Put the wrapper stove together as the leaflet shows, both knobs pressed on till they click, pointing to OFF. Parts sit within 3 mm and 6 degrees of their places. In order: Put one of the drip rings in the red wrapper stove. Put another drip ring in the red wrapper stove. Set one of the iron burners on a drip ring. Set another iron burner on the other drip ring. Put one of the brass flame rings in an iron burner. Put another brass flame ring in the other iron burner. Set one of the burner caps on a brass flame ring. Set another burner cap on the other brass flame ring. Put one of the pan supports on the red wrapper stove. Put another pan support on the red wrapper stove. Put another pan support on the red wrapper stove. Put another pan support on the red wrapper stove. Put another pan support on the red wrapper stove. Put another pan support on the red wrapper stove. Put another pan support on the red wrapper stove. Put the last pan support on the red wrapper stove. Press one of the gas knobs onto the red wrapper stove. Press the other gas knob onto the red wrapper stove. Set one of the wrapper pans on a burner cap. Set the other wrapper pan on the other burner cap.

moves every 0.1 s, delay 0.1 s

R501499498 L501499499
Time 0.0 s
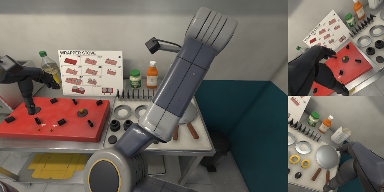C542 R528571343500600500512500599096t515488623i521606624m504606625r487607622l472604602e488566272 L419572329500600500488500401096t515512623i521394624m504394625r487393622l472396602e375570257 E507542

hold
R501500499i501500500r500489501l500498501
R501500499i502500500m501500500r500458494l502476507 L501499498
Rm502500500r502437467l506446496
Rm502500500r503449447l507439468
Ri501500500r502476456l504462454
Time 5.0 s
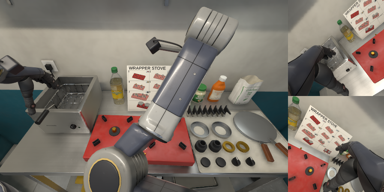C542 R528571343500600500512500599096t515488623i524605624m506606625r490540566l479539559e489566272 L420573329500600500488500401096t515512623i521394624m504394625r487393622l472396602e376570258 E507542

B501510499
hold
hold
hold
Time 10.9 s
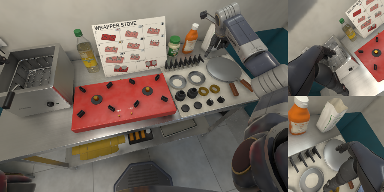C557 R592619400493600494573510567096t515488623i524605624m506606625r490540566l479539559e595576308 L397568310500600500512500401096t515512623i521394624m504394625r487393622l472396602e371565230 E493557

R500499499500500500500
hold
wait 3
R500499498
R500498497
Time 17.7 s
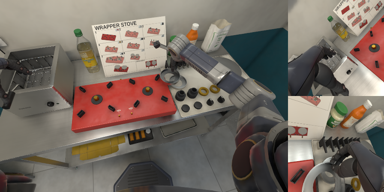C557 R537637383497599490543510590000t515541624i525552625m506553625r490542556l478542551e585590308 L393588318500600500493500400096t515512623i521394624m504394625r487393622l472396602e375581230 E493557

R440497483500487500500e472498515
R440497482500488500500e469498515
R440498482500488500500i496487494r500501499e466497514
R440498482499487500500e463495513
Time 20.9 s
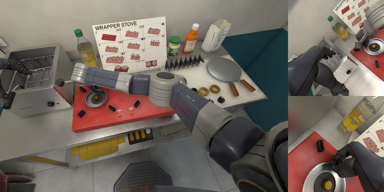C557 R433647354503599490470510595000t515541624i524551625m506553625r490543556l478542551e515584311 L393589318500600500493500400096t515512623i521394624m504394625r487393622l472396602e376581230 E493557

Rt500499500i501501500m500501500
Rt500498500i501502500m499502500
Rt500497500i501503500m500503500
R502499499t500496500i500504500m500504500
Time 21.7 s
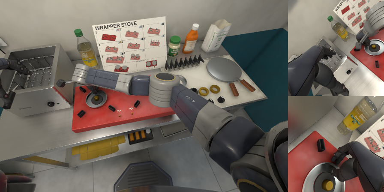C557 R433647354503599490470510595017t515531624i524562625m506563625r490542559l478540554e515585311 L393589318500600500493500400096t515512623i521394624m504394625r487393622l472396602e376581230 E493557

Ri499503500l500500502
Rr500500502
hold
Ri500501501r500500502l500500502
Rr500500502
R502498499t500499501i500502501m501501500r500500502
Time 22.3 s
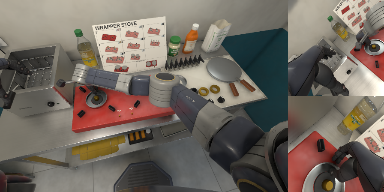C557 R433647354503599490470510595020t515529624i523565625m506564625r490541564l478540558e515585311 L393589318500600500493500400096t515512623i521394624m504394625r487393622l472396602e376581230 E493557

R503489499500501500500t500499500l501500501
R506479501500502501500t500499500i501501500
R518475504500505501500i501499500e516492512
R533478507500508500500i500499499l500499501e526495515
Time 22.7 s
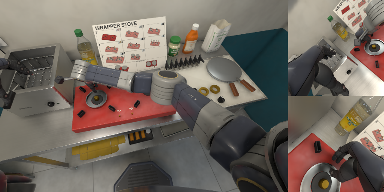C557 R435641355502600490473510596022t515528624i524567626m507565625r490541565l479540559e517584312 L393589318500600500493500400096t515512623i521394624m504394625r487393622l472396602e376581230 E493557

R549487511500512500500e535502515
R559496515500515500500e542508511
R563500516500517500500e544510507
R564501515500517500500e543509504
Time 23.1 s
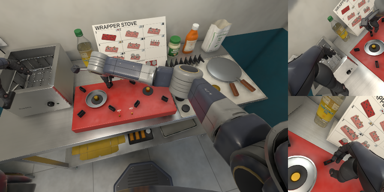C557 R456637361500600491492509599022t515528624i523566625m507565625r490541566l478539560e533584319 L393588318500600500492500400096t515512623i521394624m504394625r487393622l472396602e376581230 E493557

R564501515499517499500e541508500
R563500516499517499500e539506498
R563500516500516500500e538506496
R563500516500516500500e537507493
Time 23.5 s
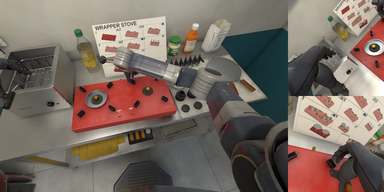C557 R484637368498600490518510598022t515528624i523566625m507565625r490541566l478539560e553588319 L393588318500600500493500400096t515512623i521394624m504394625r487393622l472396602e376581230 E493557

R563500516500517499500e533505492
R563501515500517499500e531503491
R563503516500517500500e529503490
R562505516500517500500e526503489
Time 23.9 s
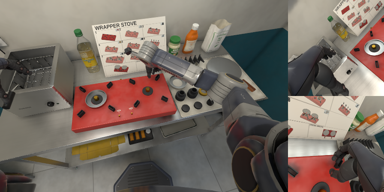C557 R508637375496600491540510591022t515528624i523566625m507565625r490541566l478539560e569591315 L393588318500600500492500400096t515512623i521394624m504394625r487393622l472396602e376581230 E493557

R562509515500516500500e523503489
R562513515500516500500e520504489
R561514515500516500500e516503490
R560514515500516499500e512502492
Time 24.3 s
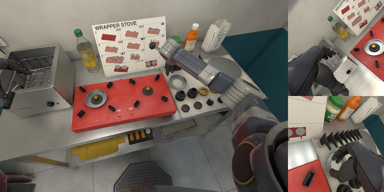C557 R539642383493599493564510576022t515528624i523566625m507565625r490541566l478539560e580593310 L393588318500600500493500400096t515512623i521394624m504394625r487393622l472396602e375581230 E493557

R554518513501514499500e508502495
R544521511501512500500e504503496
R528521506500508500500
R513519502
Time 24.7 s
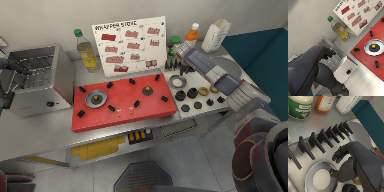C557 R561651389492599494578510561022t515528624i523566625m507565625r490541566l478539560e584594307 L393588318500600500493500400096t515512623i521394624m504394625r487393622l472396602e375581230 E493557

R504511500501501499500
hold
R500499499500500500500
hold
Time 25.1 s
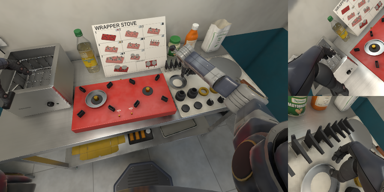C557 R563655390492600495579509560022t515528624i523566625m507565625r490541566l478539560e583595306 L393588318500600500493500400096t515512623i521394624m504394625r487393622l472396602e375581230 E493557

hold
hold
hold
R500499499
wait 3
R500506498
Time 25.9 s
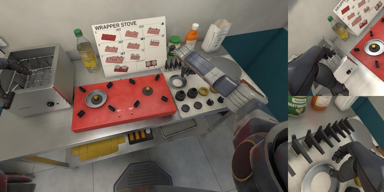C557 R562655390492600494579510560022t515528624i523566625m507565625r490541566l478539560e583595307 L393588318500600500493500400096t515512623i521394624m504394625r487393622l472396602e375581230 E493557

R500512498t500502500i500498500m500498500
R500513498t501505499m499497499l501500499
R501511499t500502500m500498500l501500500
R501507499t500506499i500498500m500497499l501500499
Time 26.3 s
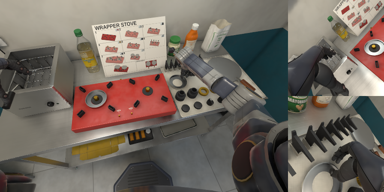C557 R562659390492600494579510560019t515530624i523564625m506564625r490541566l478539560e582597306 L393588318500600500493500400096t515512623i521394624m504394625r487393622l472396602e375581230 E493557

Rt501514496i499494498m500493498r500500497l500501498
Rt500502500i500499500m500499500r500499500l500501500
Ri501498501m500498501l500500501
Rt499496503m500498502r500500502
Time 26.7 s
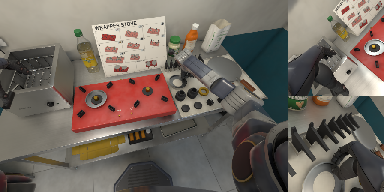C557 R562661390492600494579510560004t516540622i523560624m506558624r490540564l479540558e581597306 L393588318500600500493500400096t515512623i521394624m504394625r487393622l472396602e375581230 E493557

Ri500497501
Rt500503501i500494500m500495500
Rt500506500i500494500m500494500
Rt500506500i500493500m500494500
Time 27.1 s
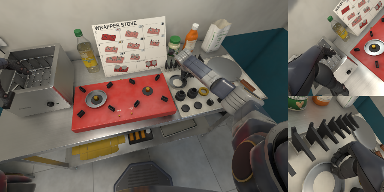C557 R562661390492600494579510560008t515535625i524559626m506557626r490540566l479539560e581597306 L393588318500600500493500400096t515512623i521394624m504394625r487393622l472396602e375581230 E493557

Rm500498500
Rt501508497i499495498m500496498r500500499l500500499
R500498499t502517493i498492496m499492495r500500497l500500497
R500490499t503526488i497489494m499488493l501500497
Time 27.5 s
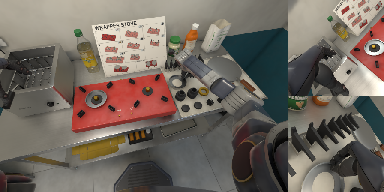C557 R562661390492600494579510560000t515540625i524552626m507553626r490540566l479539559e581597306 L393588318500600500493500400096t515512623i521394624m504394625r487393622l472396602e375581230 E493557

R501481499r500500497
R501479499i497488495m498488493r500500497l501501498e505491503
R501482499t502522490i497490496m497489494l501500498e504491504
R501489498t503525488i497489495m497488493r500500497l500500498
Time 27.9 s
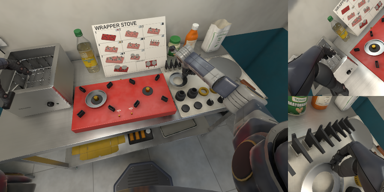C557 R562656390492600495579509560000t516541624i524552625m509552625r490540563l479539557e583595306 L393588318500600500493500400096t515512623i521394624m504394625r487393622l472396602e375581230 E493557

Rr500500497l500500498
Rt503524489l500500498
Ri496488495r500501497l500501498
R500498499
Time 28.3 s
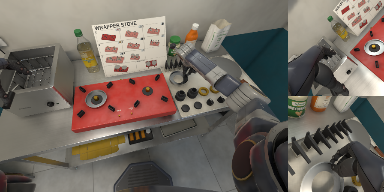C557 R562652389492600494579510560000t515542624i525552625m502550624r490540559l479540553e584594307 L393588318500600500493500400096t515512623i521394624m504394625r487393622l472396602e375581230 E493557

R500490499
R499481499t502524489i497487494m503490495r499501499l500501499
R495472497500498501500
R487467494499494501500
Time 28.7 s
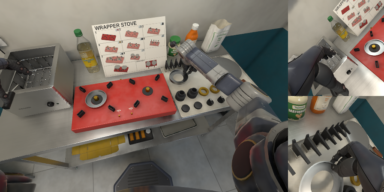C557 R562648389492600495579509560000t515542624i524553625m502550624r490541557l479541552e584593307 L393588318500600500493500400096t515512623i521394624m504394625r487393622l472396602e375581230 E493557

R473474489499488500500r500502499l500501499e502492503
R459485484500483500500e499497502
R450492481500480501500e495502502
R446495479499478501500t501525489m503489494e492503504
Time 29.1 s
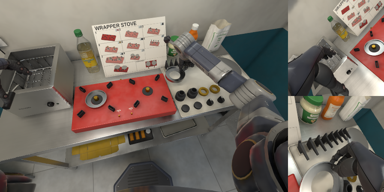C557 R550638385493599493568510573000t515542624i524552625m502550624r490543556l478542551e586591308 L393588318500600500493500400096t515512623i521394624m504394625r487393622l472396602e375581230 E493557

R445496479499478501500e489501506
R446496479499478501500e486501507
R447496480499478501500e484500508
R450499481499480501500e483499509
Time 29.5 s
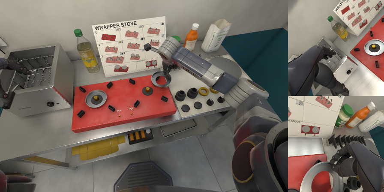C557 R526636376495599490540511591000t515542624i525552625m503550625r490543556l478542551e581591310 L393588318500600500493500400096t515512623i521394624m504394625r487393622l472396602e376581230 E493557

R460508484499484501500t500525488i496487494e485502506
R473517489499488501500
R486519494500494501500
R496517497500498501500
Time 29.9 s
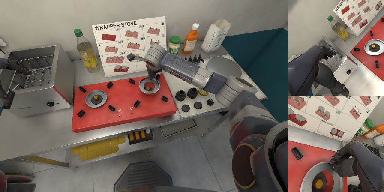C557 R508639370497599487515513598000t515542624i525552625m503550625r490543556l478542551e575593312 L393588318500600500493500400096t515512623i521394624m504394625r487393622l472396602e376581230 E493557

R501510498t498518492i496490496m502492495
Rm502492496
hold
R501499499500500500500t499521491m500493496
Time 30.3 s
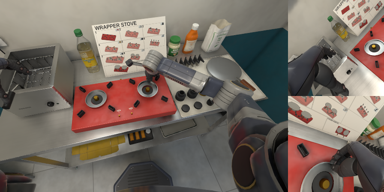C557 R506644369497599487513513598000t515541624i524552625m506551625r490543556l478542551e574595311 L393588318500600500493500400096t515512623i521394624m504394625r487393622l472396602e375581230 E493557

Rt500525489i496489495m499491495
R501501500499500498500t500526488i496488495
R501503501499500497500m499490495
R500506501499500497500
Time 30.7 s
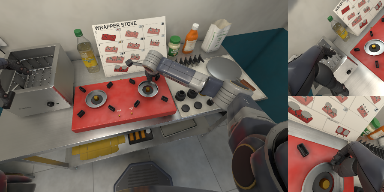C557 R506644369498599487513514598000t514541624i522552625m506551625r490543556l478542551e574595312 L393588318500600500493500400096t515512623i521394624m504394625r487393622l472396602e376581230 E493557

R500508500499500498500t501519492i499491496m500492496
R501505499t500507498i500497499m499497499
Rt500499500i500501500m499501500
Rt500498500i500502500m500502500
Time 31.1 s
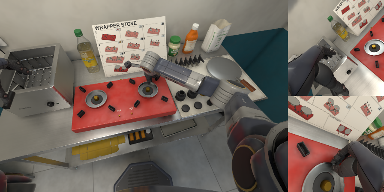C557 R506647369502599485514514598000t514541624i522552625m507552625r490543556l478542551e572595312 L393588318500600500493500400096t515512623i521394624m504394625r487393622l472396602e376581230 E493557

Rt500497500i500504500m500504500
R501500499t500497500i500504500m500504500
Rt500491500i500510500m499510500r500498504l500498503
Rt501492500i501511500m500509500l500499503
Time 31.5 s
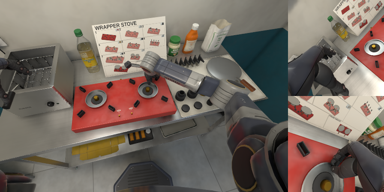C557 R506647369501599485514514598003t514537625i522555625m506555625r490543556l478542551e572595312 L393588318500600500493500400096t515512623i521394624m504394625r487393622l472396602e376581230 E493557

Ri502511500r500498507l501498506
Ri502509501r500500504l501499503
Ri502507501r500500502l501498503
Rr500500502l501499503
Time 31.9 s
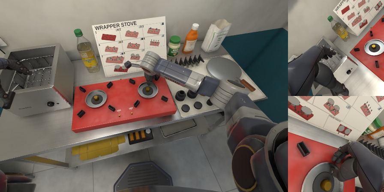C557 R506647369501599485514514598019t515530625i523564624m506564625r490541562l478540556e572595312 L393588318500600500493500400096t515512623i521394624m504394625r487393622l472396602e376581230 E493557

hold
Rr500500502
Ri501503501r500500502l500500501
hold
Rr500499501
R501499499t500496500i500507501m500505500
R502491499t500487500i500517501m500513500
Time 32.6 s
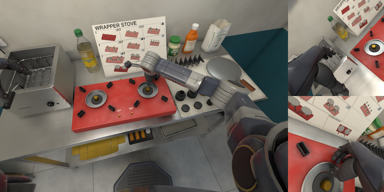C557 R506647370501599485514514598021t515529625i524566625m506564625r490541566l479539559e572595312 L393588318500600500493500400096t515512623i521394624m504394625r487393622l472396602e376581230 E493557

R505481499500499499500i500519500m500513500e505490504
R514474495501496500500i499507500e516489500
R525476490502493500500i499498500e529494491
R540489485504489501500e542503476
